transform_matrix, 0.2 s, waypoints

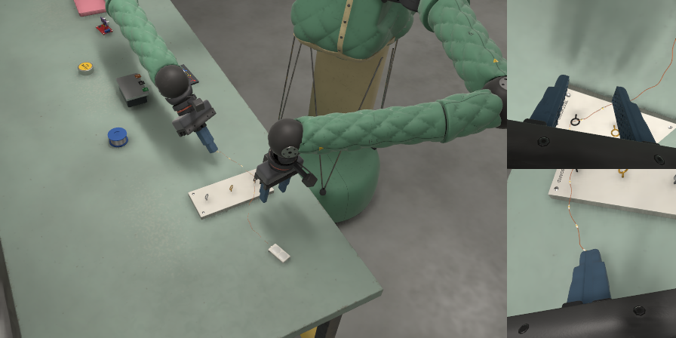R 768 -71 848, 10 64 -76, 99 -14 1, 0. L 827 152 859, -2 -12 -99, 92 -40 3, 51. Camera 1602 509 1876, -59 -32 -74, -50 87 3
right matrix: 0.105 0.990 0.098 0.768 0.755 -0.143 0.640 -0.071 0.648 0.006 -0.762 0.848; gripper: 0.000
left matrix: 0.397 0.918 -0.019 0.827 0.910 -0.396 -0.124 0.152 -0.121 0.032 -0.992 0.859; gripper: 0.051

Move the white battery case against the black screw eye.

right matrix: 0.116 0.990 0.082 0.763 0.835 -0.142 0.532 -0.105 0.538 0.007 -0.843 0.854
left matrix: 0.382 0.924 -0.013 0.836 0.921 -0.381 -0.085 0.164 -0.084 0.021 -0.996 0.858
